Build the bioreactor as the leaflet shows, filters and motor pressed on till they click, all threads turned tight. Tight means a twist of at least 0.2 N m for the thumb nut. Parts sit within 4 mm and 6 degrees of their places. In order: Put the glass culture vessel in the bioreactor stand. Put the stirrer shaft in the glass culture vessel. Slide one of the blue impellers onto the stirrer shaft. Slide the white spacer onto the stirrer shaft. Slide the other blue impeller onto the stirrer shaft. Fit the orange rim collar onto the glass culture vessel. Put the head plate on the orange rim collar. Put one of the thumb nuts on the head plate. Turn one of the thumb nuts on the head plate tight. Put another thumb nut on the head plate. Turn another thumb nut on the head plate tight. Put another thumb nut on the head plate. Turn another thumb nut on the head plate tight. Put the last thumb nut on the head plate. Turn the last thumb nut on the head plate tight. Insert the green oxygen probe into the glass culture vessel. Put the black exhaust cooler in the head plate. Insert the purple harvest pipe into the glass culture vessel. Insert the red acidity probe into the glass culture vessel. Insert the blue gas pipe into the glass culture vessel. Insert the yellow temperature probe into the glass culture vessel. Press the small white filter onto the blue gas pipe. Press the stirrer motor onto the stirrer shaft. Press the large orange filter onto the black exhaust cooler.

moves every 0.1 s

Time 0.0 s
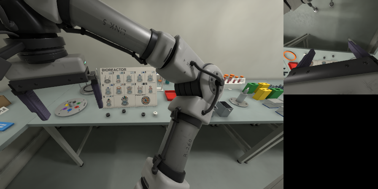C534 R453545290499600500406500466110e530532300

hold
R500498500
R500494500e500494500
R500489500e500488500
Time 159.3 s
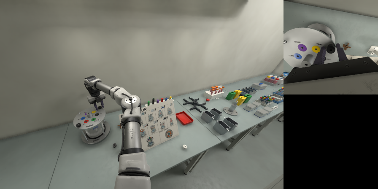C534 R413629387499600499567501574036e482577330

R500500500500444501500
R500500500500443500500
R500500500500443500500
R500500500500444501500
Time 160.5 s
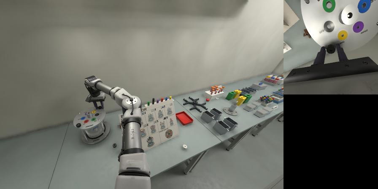C534 R413629387499600499402499480036e483578330

R500500500500459500500
R500500500500474500500
R500500500500488500500
R500500500500496500500
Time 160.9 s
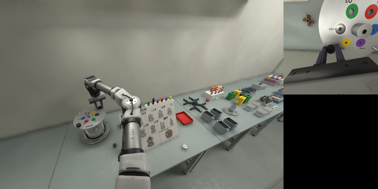C534 R413629387499600499419499441026e483578330

hold
hold
hold
hold
R500500500500508500500
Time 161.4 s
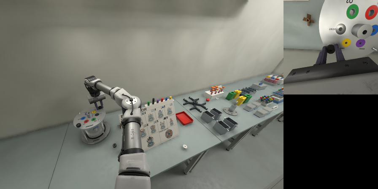C534 R413629387499600499419499441026e483578330

R500500500500518500500
R500500500500534500500
R500500500500548500500
R500500500500555500500e499502501
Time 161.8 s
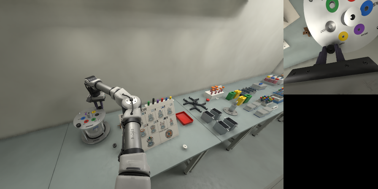C534 R413629387499600499400499493026e483578330

R500500500500556499500
R500500500500557499500
R500500500500557499500
R500500500500556499500
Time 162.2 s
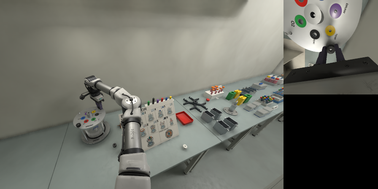C534 R413629387499600500429499570026e483577330

R500500500500556499500
R500500500500556499500
R500500500499557499500
R500500500499557500500
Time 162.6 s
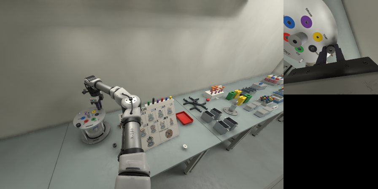C534 R413629387499600500504501600026e483577330

R500500500500556500500
R501500500500556499500
R500500500500556499500
R500500500500557499500
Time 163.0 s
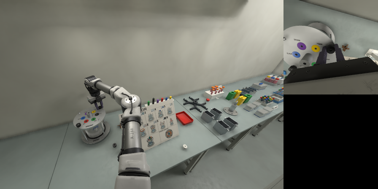C534 R413629387499600500577501564026e483576330

R500500500500557500500
R500500500500556500500
R500500500500556499500e499501500
R500500499500556499500
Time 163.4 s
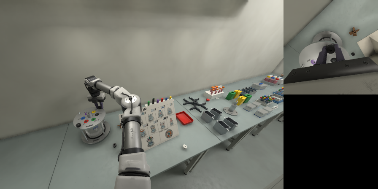C534 R413629387499600500599501486026e483576330

R500500499500556499500
R500500499499557499500
R500500500499557499500
R500500500500556499500
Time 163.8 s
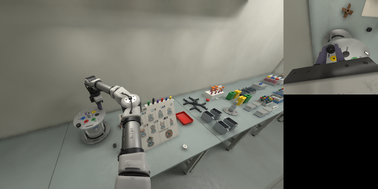C534 R413629387499600500556500417026e483575330

R500500500500556499500
R500500500500556499500
R500500500500554500510
R500500500499541500509
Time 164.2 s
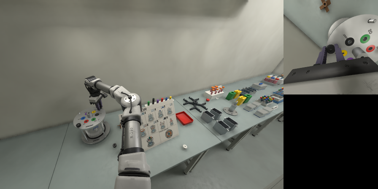C534 R413629387499600500480500402026e483574330

R500500500499525500500
R500500500500505500500
R500500500500487500500
R500500500500467500500
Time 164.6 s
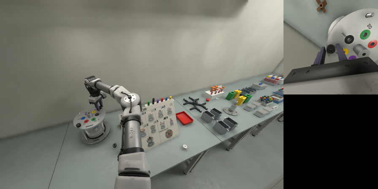C534 R413629387499600500482499402035e483574330

R500500500500451500500
R500500500500445500500
R500500500500444500500
R500500500500444500500
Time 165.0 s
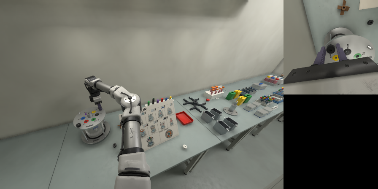C534 R413629387499600500559500419035e483575330

R500500500500443501500
R500500500500443501500
R500500500500444500500
R500500500500444500500
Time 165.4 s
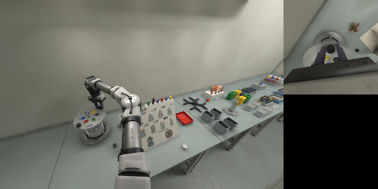C534 R413629387499600499599501489035e483575330

R500500500500444500500
R500500500500444501500
R500500500500444501500
R500500500500443500500
